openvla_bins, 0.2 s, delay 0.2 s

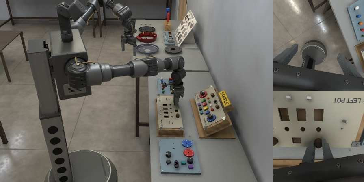R 259 74 1724, 0 84 55, -22 -53 82, 20. L -55 -287 1916, 0 84 54, 71 38 -59, 110. Camera 1069, 0 -84 -54

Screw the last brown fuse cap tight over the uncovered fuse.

128 128 128 128 121 124 80 128 128 128 128 128 128 255
